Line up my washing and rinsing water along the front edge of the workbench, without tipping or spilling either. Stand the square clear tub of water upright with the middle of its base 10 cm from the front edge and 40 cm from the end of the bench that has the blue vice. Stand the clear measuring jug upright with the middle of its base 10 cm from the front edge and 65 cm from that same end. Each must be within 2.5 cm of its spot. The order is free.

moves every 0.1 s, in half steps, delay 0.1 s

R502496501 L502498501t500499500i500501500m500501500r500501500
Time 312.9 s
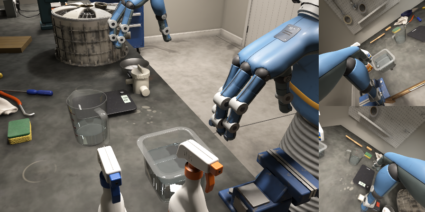C531 R488581501500600500407500463154t526483696i537667699m507668700r478668694e597447550 L556587389500600500593500537154t526517696i537333698m507332700r478331694e659440422

R502496501 L492506506499500504500t500491502i500509501m500509500r500509500
L473518515498498508500t500489501i500513501m500512500r500512500
L448534530494498513500t500484501i500514500m500512500r500512500
L429546541493498517500t500488500i500512500m500512500r500512500
L417554548490498520500t500488500i500512500m500512500r500512500
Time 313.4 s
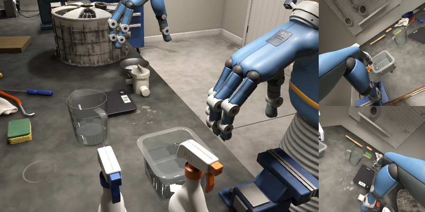C531 R488581501500600500407500463154t526483696i537667699m507668700r478668694e597447550 L550591391496600499592505538128t527502698i537349700m507346699r478345694e655442424

L415556547490496520500t500488500i500513500m500512500r500512500
L424550544490496520500t500488500i500512500m500512500r500512500
L438540537493498519500t500489500i500512500m500512500r500512500
L458526526t500490500i500512500m500512500r500512500
L480512513498500508500t500491500i500512500m500512500r500512500
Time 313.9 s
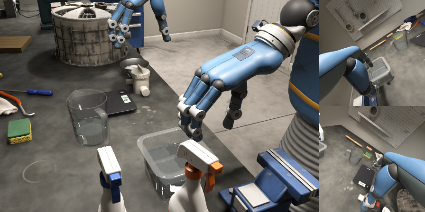C531 R488581501500600500407500463154t526483696i537667699m507668700r478668694e597447550 L533602400483598492590518539091t527484698i537369700m507366700r478365694e639454439

R505496497 L493502502t500491500i500512500m500512500r500512500
Lt500491500i500505500m500512500r500511500
Lt500491500i500504500m500505500r500505500
Lt500502500i500501500m499500500r500504500
Lt500497499i500506499m500502499
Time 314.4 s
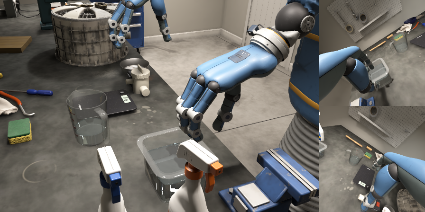C531 R488581501500600500407500463154t526483696i537667699m507668700r478668694e597447550 L531603401481598492590521539063t527471698i537382700m507381700r478381694e636457441

Lt500497500i500501500m500502500
L505494497t500493500i500502500m500502500
Lt500498500i500498500
L505492497t500495500i500502500m500502500
Lt500501500i500499500m500501500
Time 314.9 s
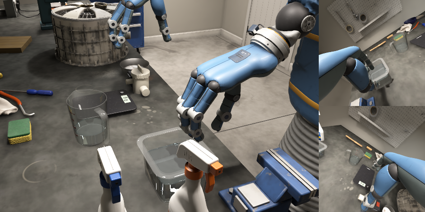C531 R488581501500600500407500463154t526483696i537667699m507668700r478668694e597447550 L531603401481598492590521539058t527467698i537384699m507383699r478383694e636457441

L502496499
hold
hold
L499524498
L493550496e457546476
L488580492e442564453
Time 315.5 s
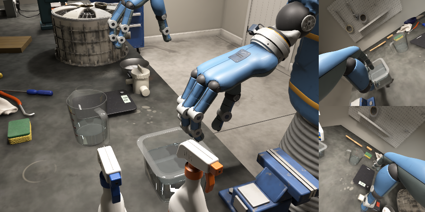C531 R488581501500600500407500463154t526483696i537667699m507668700r478668694e597447550 L531603401481598492590521539058t527467698i537384699m507384699r478383694e636457440

L484590491e440570438
L486580490e446568446
L491562494e456558463
L497534495
L502514501
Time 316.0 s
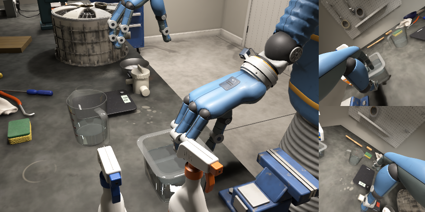C531 R488582501500600500407500463154t526483696i537667699m507668700r478668694e598447550 L528620399482598492590520539058t527467698i537384699m507384699r478383694e626468432

hold
hold
L502498499
hold
Lt500495500i500504500m500505500r500505500
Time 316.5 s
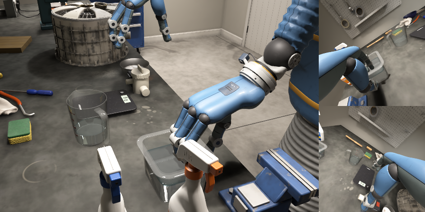C531 R488581501500600500407500463154t526483696i537667699m507668700r478668694e597446550 L527622399481598492590521539058t527467698i537384699m507384699r478383694e625470431

hold
Li500504500m500505500r500505500
Lt500496500i500504500m500505500r500505500
Li500504500m500505500r500505500
Lt500496500i500504500m500505500r500505500
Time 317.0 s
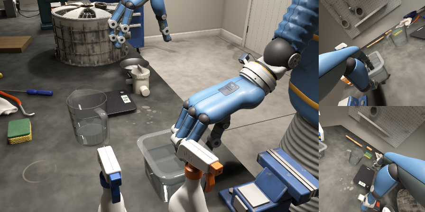C531 R488581501500600500407500463154t526483696i537667699m507668700r478668694e597446550 L527622399481598492590521539045t527462698i537389699m507391699r478390694e625470431

Lt499496500i500504500m500505500r500505500
Lt499496500i500504500m500505500r500505500
Lt500496500i500504500m500505500r500505500
Lt500496500i500504500m500505500r500505500
Lt500495500i500504500m500505500r500505500
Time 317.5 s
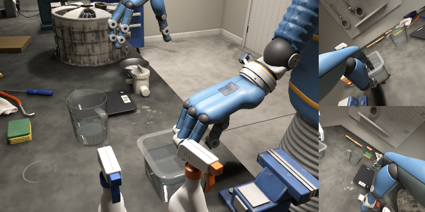C531 R488581501500600500407500463154t526483696i537667699m507668700r478668694e597446550 L527622399481598492590521539033t526456698i537396699m507399699r478398694e625470431

Lt500495500i500504500m500505500r500505500
Lt500495500i500504500m500505500r500505500
Lt500495500i500504500m500505500r500505500
Lt500495500i500504500m500505500r500505500
Lt500495500i500504500m500505500r500505500
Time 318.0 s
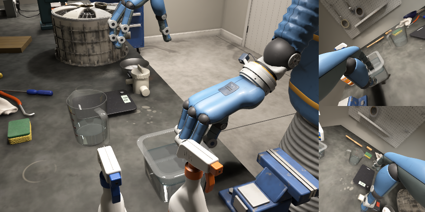C531 R488581501500600500407500463154t526483696i537667699m507668700r478668694e597446550 L527622399481598492590521539018t527448698i537402699m507407700r478406694e625470431

Lt500495500i500504500m500505500r500505500
Lt500495500i500504500m500505500r500505500
Lt500495500i500504500m500505500r500505500
Lt499495500i500505500
Lt499500500i500505500m500501500r500505500
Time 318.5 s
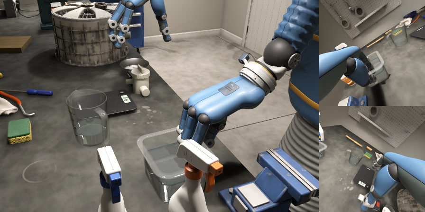C531 R488581501500600500407500463154t526483696i537667699m507668700r478668694e597446550 L527622399481598492590521539004t527441698i537408700m507414700r478414694e625470431

Li500505500r500500499
Li500505500m500500499r500500499
Li500505500
Li500506500
Lt501491498i500504498m500503499
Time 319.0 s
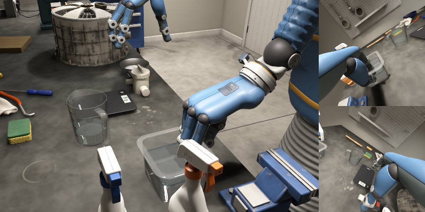C531 R488581501500600500407500463154t526483696i537667699m507668700r478668694e597446550 L527622399481598492590521539002t526442698i537415700m507414699r478414694e625470431

Lt502482495i500509496m500506498r500502499
Lt502475492i499513494m501508497r500503499
L502494499t502477492
L502490499
Li500513495
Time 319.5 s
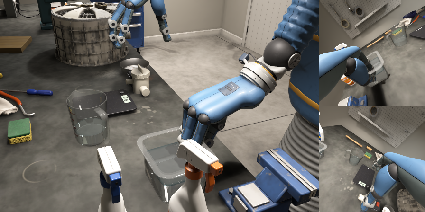C531 R488581501500600500407500463154t526483696i537667699m507668700r478668694e597446550 L528622399481598491590521539000t527439698i536415700m507415699r478415693e625470431

L501488496
hold
hold
hold
L503490505499502502500
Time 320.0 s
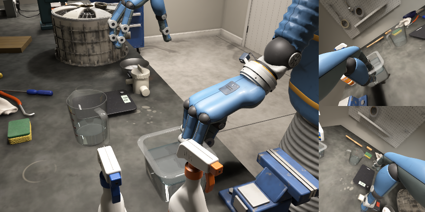C531 R488581501500600500407500463154t526483696i537667699m507668700r478668694e598446550 L528622400482598492590520539000t527439698i537416700m507415699r478415693e625469431

L507490514499506502500
L514492526501510502500
L519490536502512501500
L528490549502512501500
L534490559502512501500
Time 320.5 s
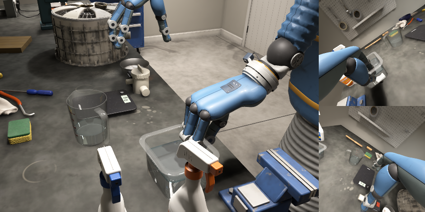C531 R488582501500600500407500463154t526483696i537667699m507668700r478668694e598446550 L530622404481598492592521534000t527438698i537414701m508417699r478417693e626469429

L537490570502514501500
L539492577501514498500e507492496
L540492581501516498500e508490486
L541492579502516499500
L538492574502516499500
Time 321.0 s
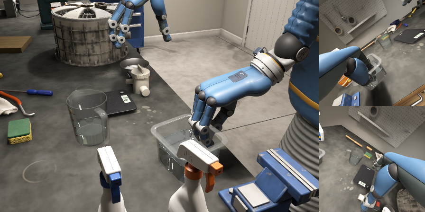C531 R488581501500600500407500463154t526483696i537667699m507668700r478668694e598446550 L537622419479598493594522525000t528438698i537412701m508419698r478417693e629465432

L536494568502516499500
L530494558502514499500
L526494549502514499500
L521488537502514499500
L517492529502514499500
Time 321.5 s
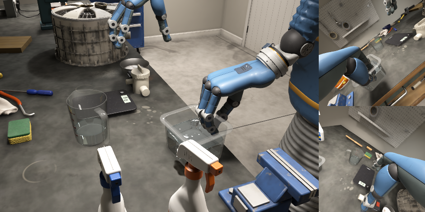C531 R488581501500600500407500463154t526483696i537667699m507668700r478668694e597446550 L543622431479598495596522517000t529438698i537411701m508420698r478417693e630463434

L510492517502512499500
L506496508
hold
hold
R493500481497494503500t500504501i500496501m500496500r500496500 L502500501m500502499
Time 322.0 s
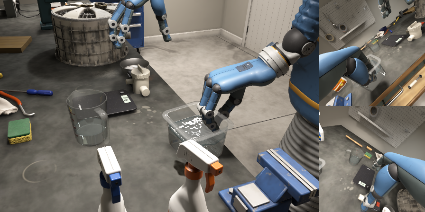C531 R488581501500600500407500463154t526483696i537667699m507668700r478668694e597446550 L544621435479598496597521512000t529438698i537411701m508420697r478417693e631462432

R484506460494488509500t500511502i500489501m500488500r500488500 Lt499489496i499508496m499494501r500493501
R470514434490478514500i500488501m500488500r500488500 L502498499t498509499i500491499m499477504r500480502
R461522415487472517500t500513500i500489500m500488500r500488500 L501490498t498518501i500483500m500472503r500473501
R454526401486468521500t500511500i500489500m500488500r500488500 L505474497t498520501i500477499m500482500r500481500
R449528391484466522500t500510500i500489500m500488500r500488500 L513456497t498519500m500487499r500488499
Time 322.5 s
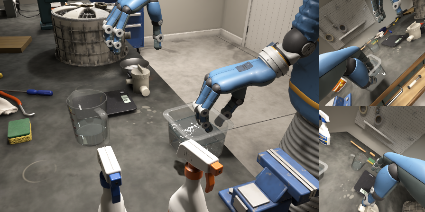C531 R482585490493600495413492451128t527498698i537651700m507653700r478653694e590451554 L544621435479598497597521512027t527450698i537399701m507396701r478394694e631463432

R449528389481464524500t500511500i500489500m500488500r500488500 L522428496t499510499i500492499
R449528389479464523500t500511500i500489500m500488500r500488500 L528408487t500504500i500498500
R450526395479466523500t500510500i500489500m500488500r500488500 L535400462
R450524401479468523500t500509500i500489500m500488500r500488500 L544406435
R457520416480472519500t500509500i500489500m500488500r500488500 L549416410
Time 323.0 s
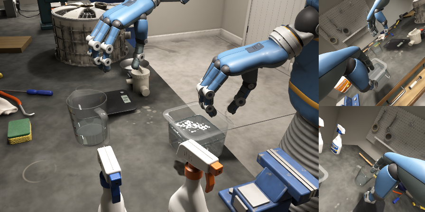C531 R471591466482597481431474432093t527514698i537633700m507633700r478633694e571470564 L549605431479598497597522511051t527463698i537387699m507387700r478386693e642451431

R464516432483478516500t500509500i500488500m500488500r500488500 L550424400
R477506461487488511500t500509500i500489500m500495500r500495500 L551432398
Rt500510500i500494500m500495500r500495500 L547436405
R501496496t500499500i500499500m500499500 L543446418
R504496499495500503500t500504499i500496499m500495499 L532456434
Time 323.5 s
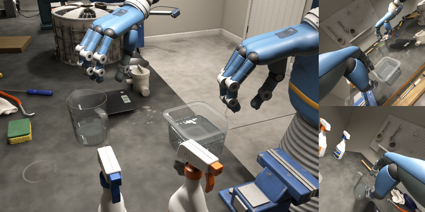C531 R464594455477593472442464427064t527528698i537617700m507619700r478620694e559490571 L558591412479598498597521511050t527463698i537387699m507387700r478386693e662440413

Rt500503500i500499500m500498500 L522474458
Rt500505500
Rt500504500i500499500m500499500
Rt500511498i500494499m500497499
R504494501t500501500i500501500m499500500
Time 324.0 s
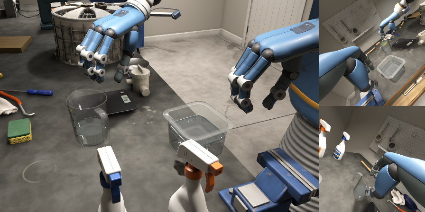C531 R464594454477593471443463427058t527532698i537615700m507616699r478618694e559492573 L562586405479598498597521511050t527463698i537387699m507387700r478386693e670438405

Rm500501500
Rm500502501
Ri500501500
R506494500
R506492500
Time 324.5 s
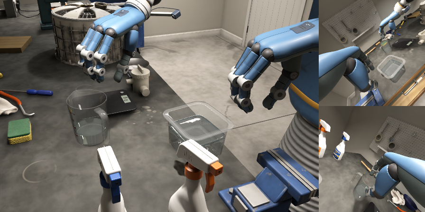C531 R464594454477593471443462427058t527533698i537617700m507617700r478618694e559492573 L562586405479598497597521511050t527463698i537387699m507387700r478386693e670438406

hold
hold
R504496501
hold
hold
